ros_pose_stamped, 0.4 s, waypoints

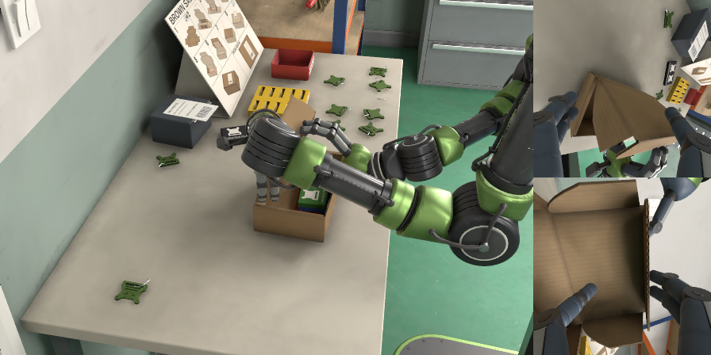R 483 -27 146, 96 4 27, -27 -1 96, 70, tips 0 -44 145, 12 43 147, -12 44 146. L 531 78 164, 17 -49 -86, 33 -79 52, 120, tips 0 69 146, 12 -68 146, -12 -68 146. Base. Camera 237 1024 868, 24 -77 -60, -96 -29 -1
right_pose: {position: {x: 0.4828, y: -0.0271, z: 0.1457}, orientation: {x: 0.417, y: 0.435, z: 0.573, w: 0.555}}
right_gripper: {position: 0.0703}
right_thumb: {thumb_x: 0.0000, thumb_y: -0.0439, thumb_z: 0.1453}
right_index: {index_x: 0.0115, index_y: 0.0434, index_z: 0.1471}
right_middle: {middle_x: -0.0115, middle_y: 0.0435, middle_z: 0.1461}
left_pose: {position: {x: 0.5314, y: 0.0776, z: 0.1643}, orientation: {x: 0.945, y: 0.185, z: 0.038, w: 0.266}}
left_gripper: {position: 0.1198}
left_thumb: {thumb_x: 0.0000, thumb_y: 0.0688, thumb_z: 0.1458}
left_index: {index_x: 0.0115, index_y: -0.0681, index_z: 0.1464}
left_middle: {middle_x: -0.0115, middle_y: -0.0680, middle_z: 0.1464}
base: {forward: 0.0000, left: 0.0000, turn_left: 0.000}

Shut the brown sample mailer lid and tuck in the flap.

right_pose: {position: {x: 0.4843, y: -0.0271, z: 0.1439}, orientation: {x: 0.420, y: 0.435, z: 0.571, w: 0.555}}
right_gripper: {position: 0.0678}
right_index: {index_x: 0.0115, index_y: 0.0400, index_z: 0.1473}
right_middle: {middle_x: -0.0115, middle_y: 0.0411, middle_z: 0.1458}
left_pose: {position: {x: 0.5226, y: 0.0652, z: 0.1601}, orientation: {x: 0.944, y: 0.182, z: 0.036, w: 0.272}}
left_gripper: {position: 0.1201}
left_thumb: {thumb_x: 0.0000, thumb_y: 0.0686, thumb_z: 0.1461}
left_index: {index_x: 0.0115, index_y: -0.0686, index_z: 0.1471}
left_middle: {middle_x: -0.0115, middle_y: -0.0674, middle_z: 0.1471}
base: {forward: 0.0000, left: 0.0002, turn_left: 0.000}
